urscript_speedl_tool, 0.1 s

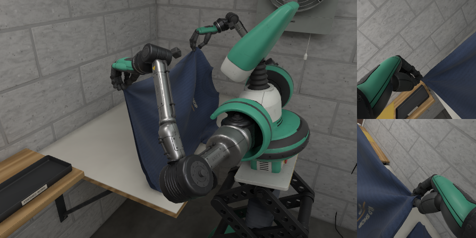R 91 345 1384, -37 93 -4, -92 -38 -10, 0, tips 14 45 122, 23 56 126, 5 57 126, -12 49 122, -28 51 110. L -167 339 867, -28 92 28, 66 40 -64, 0, tips 13 -50 122, 23 -56 127, 3 -46 123, -13 -47 122, -28 -49 110. Base. Camera 1563, 1 47 88, 100 -1 0

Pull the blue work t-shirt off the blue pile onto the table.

speedl(in_tool([-0.002, 0.002, 0.002, 0.00, 0.00, 0.00]), a=5) # right
rq_move(255) # right
set_thumb([0.000, 0.000, 0.000]) # right
set_index([0.000, 0.000, 0.000]) # right
set_middle([0.000, 0.000, 0.000]) # right
set_ring([0.000, 0.000, 0.000]) # right
set_little([0.000, 0.000, 0.000]) # right
speedl(in_tool([0.000, 0.000, 0.000, 0.00, 0.00, 0.00]), a=5) # left
rq_move(255) # left
set_thumb([0.000, 0.000, 0.000]) # left
set_index([0.000, 0.000, 0.000]) # left
set_middle([0.000, 0.000, 0.000]) # left
set_ring([0.000, 0.000, 0.000]) # left
set_little([0.000, 0.000, 0.000]) # left
set_base([0.087, -0.023, 0.06])
